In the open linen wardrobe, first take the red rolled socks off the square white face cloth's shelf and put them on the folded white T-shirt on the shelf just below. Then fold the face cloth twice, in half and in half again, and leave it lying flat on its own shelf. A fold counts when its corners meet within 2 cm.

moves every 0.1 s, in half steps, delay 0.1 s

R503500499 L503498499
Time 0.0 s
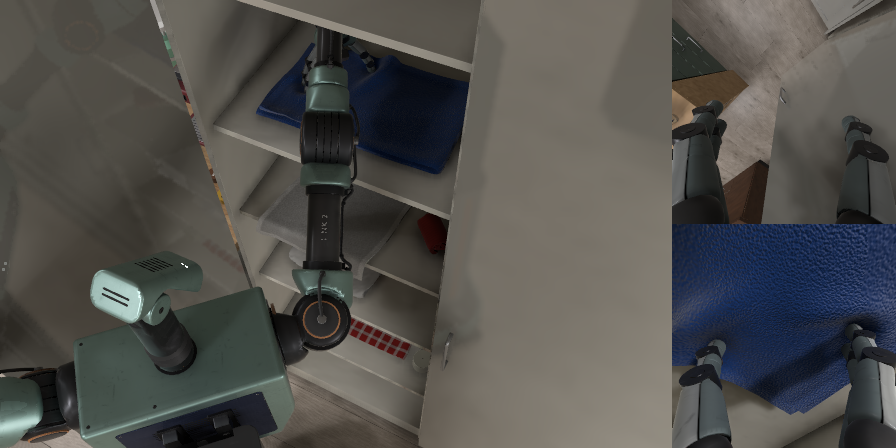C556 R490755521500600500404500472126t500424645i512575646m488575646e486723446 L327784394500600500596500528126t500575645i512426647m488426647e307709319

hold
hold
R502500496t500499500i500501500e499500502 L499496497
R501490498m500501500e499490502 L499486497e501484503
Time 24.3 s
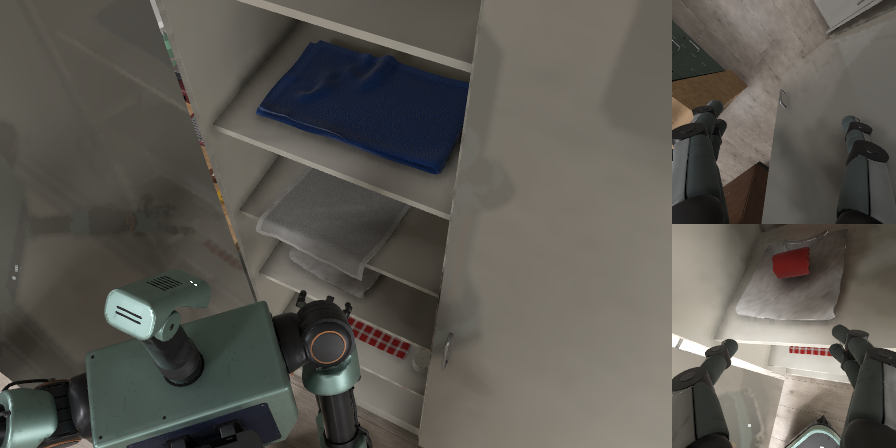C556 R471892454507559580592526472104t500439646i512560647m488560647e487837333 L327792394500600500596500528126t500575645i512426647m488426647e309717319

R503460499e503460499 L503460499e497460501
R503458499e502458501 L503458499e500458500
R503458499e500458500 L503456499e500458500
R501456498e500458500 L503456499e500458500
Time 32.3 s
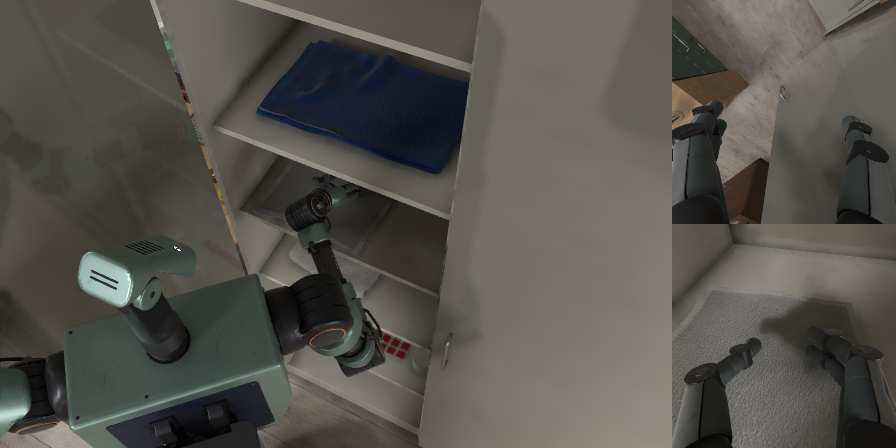C556 R490830500536553577592491463046t500468645i512531646m488531646e498827383 L327773394500600500596500528126t500575645i512426647m488426647e307699319

R535496390497514501500t500500501i500501500m500501500
R535496390496514500500t500499500
R534494392496512500500
R530494396496512500500
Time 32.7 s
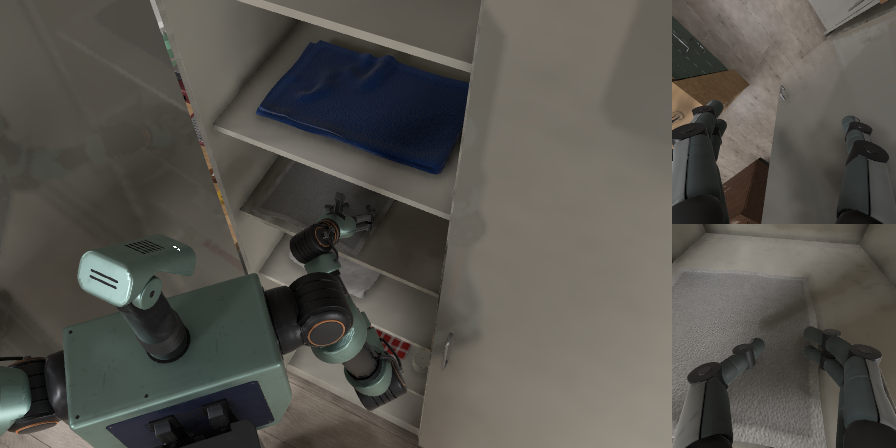C556 R497829477543554572589490455045t500469646i512530646m488530646e508823366 L327773394500600500596500528126t500575645i512426647m488426647e307699319

R518494435496508500500
R507498479
R503500499
hold
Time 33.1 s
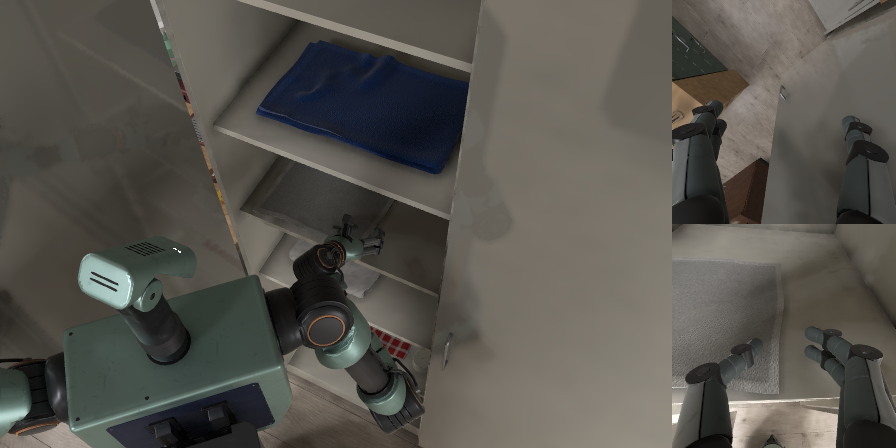C556 R500829465546556569587489452046t500468645i512531646m488531646e511821360 L327773394500600500596500528126t500575645i512426647m488426647e307699319

hold
hold
hold
R503498495
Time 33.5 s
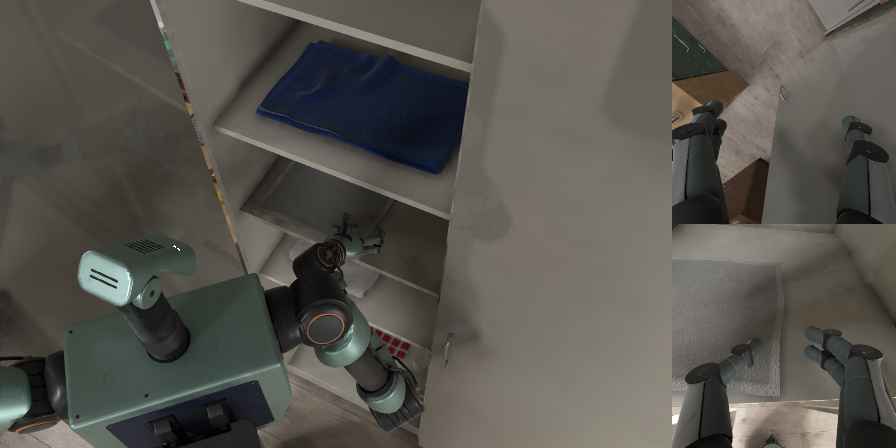C556 R501829466546556569587488451046t500468645i512531646m488531646e511821360 L327773394500600500596500528126t500575645i512426647m488426647e307699319

R503498495
R502498496
hold
hold
R495522497
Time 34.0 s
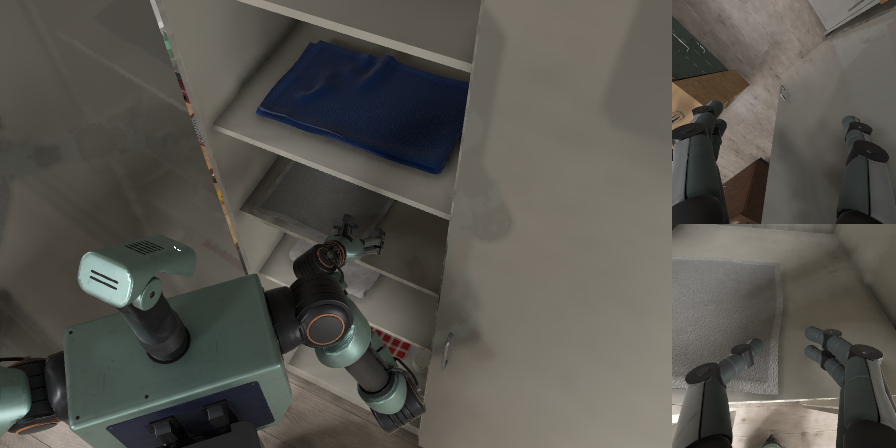C556 R501829465546556569587488451046t500468645i512531646m488531646e512821360 L327773394500600500596500528126t500575645i512426647m488426647e307699319

R490544497502502501500
R493542496
R497524496
R501514498
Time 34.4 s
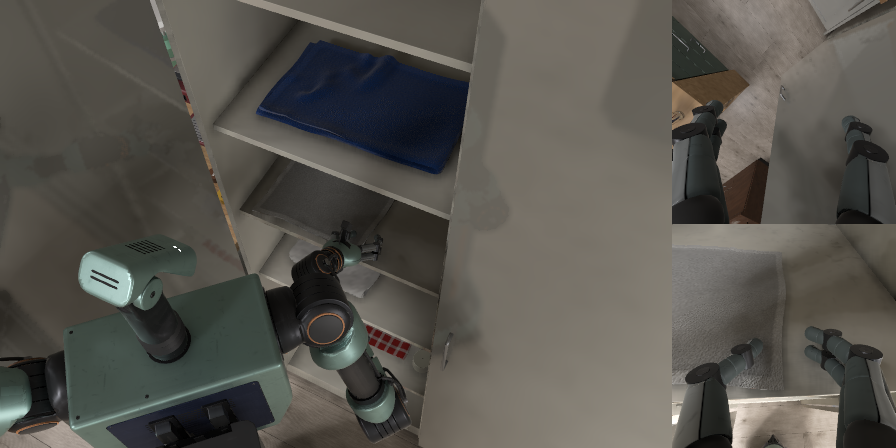C556 R499837465547556569586489451046t500468645i512531646m488531646e504823354 L327773394500600500596500528126t500575645i512426647m488426647e307699319

hold
hold
R503502499498500499500t500504500i500496500m500496500
R500502500m500496501
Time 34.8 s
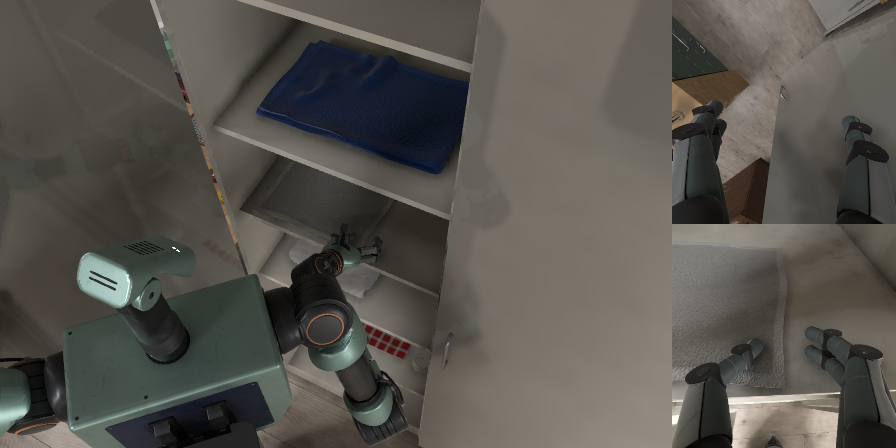C556 R499837465547556569586488451045t500468645i512530646m488531646e503823354 L327773394500600500596500528126t500575645i512426647m488426647e307699319

R499502502498498499500t500504500i500496500
R498502504498498499500t500504500i500496500m500496500
R496502503498498499500t500504500i500496500m500495500
R495502504496496498500t500504500i500496500m500494499
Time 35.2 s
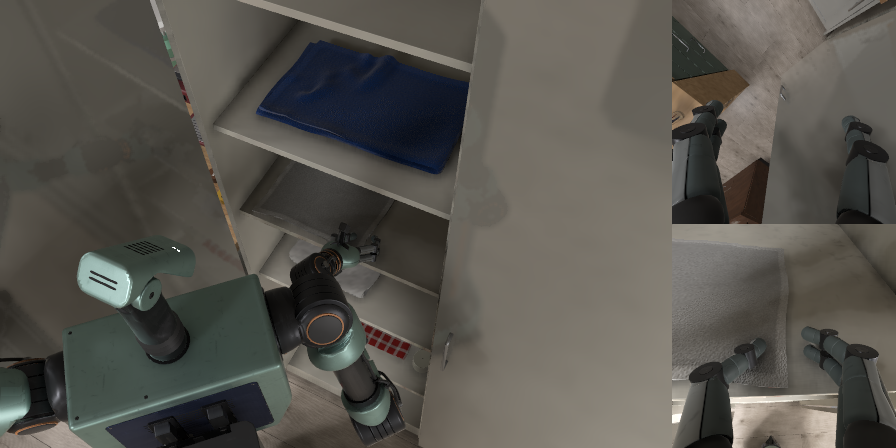C556 R498837465547556569587487452037t500473645i512525646m488529647e501824354 L327773394500600500596500528126t500575645i512426647m488426647e307699319

R495502504497496496500t500504500i500496500m500495500
R496502503497498496500t500504500i500496500m500495500
R496502503497498496500t500504500i500496500m500495500
R496502503496496495500t500504501i500496501m500494500
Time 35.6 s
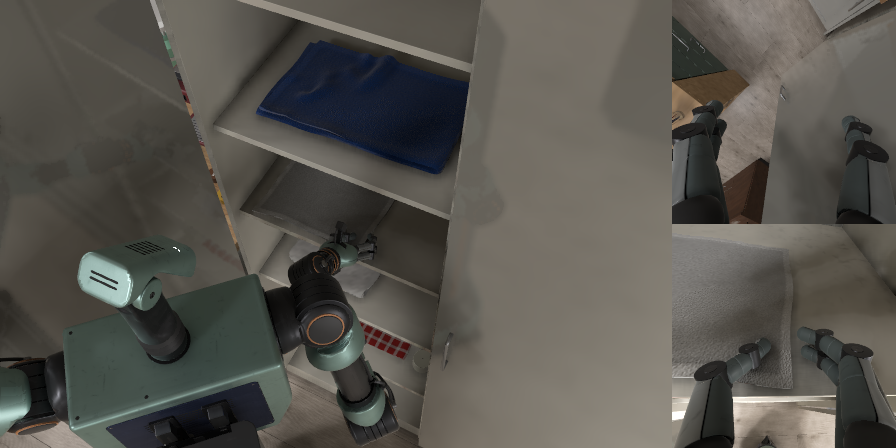C556 R497837466547555569587484454029t500478645i512521646m488526647e498825355 L327773394500600500596500528126t500575645i512426647m488426647e307699319

R496500503496494495500t500504501i500496501m500494500
R496500503496494495500t500504500i500495500m500494499
R496502503495494493500t500505500i500494500m500494500
R496502503493494492500t500505500i500494500m500495500
